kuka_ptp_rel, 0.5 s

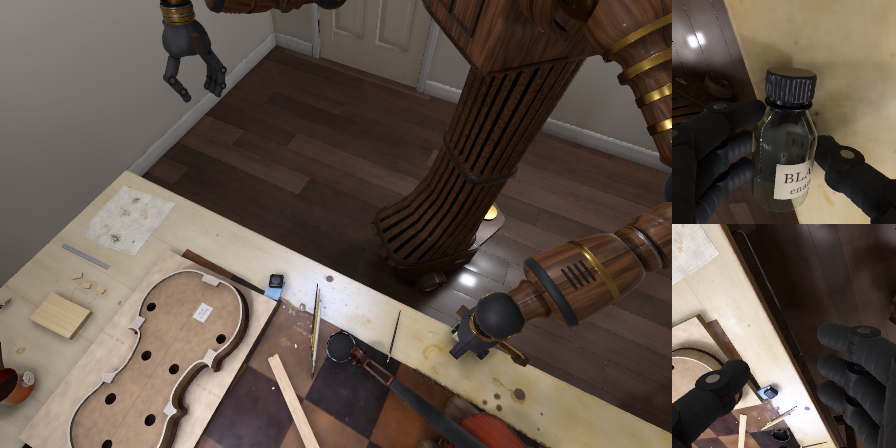R joints 60 -14 52 3 -105 167, 726 -43 308, 8 20 -98, -89 -43 -16, 45, tips 0 -32 144, 23 31 146, 0 31 146, -23 31 146. L joints -27 64 87 69 -69 -160, 291 594 26, -12 -6 -99, 90 42 -14, 35, tips 0 27 144, 23 -21 147, 0 -26 147, -23 -26 146. Torso joints 933. Camera 632 700 847, -15 -50 -85, -96 29 0

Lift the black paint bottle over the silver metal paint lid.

R: PTP_REL {A1 -0.26, A2 0.00, A3 0.58, A4 -0.06, A5 -0.29, A6 0.00}
R: GRIP(45.3)
L: PTP_REL {A1 -0.13, A2 0.11, A3 0.16, A4 0.06, A5 0.10, A6 0.11}
L: GRIP(20.3)
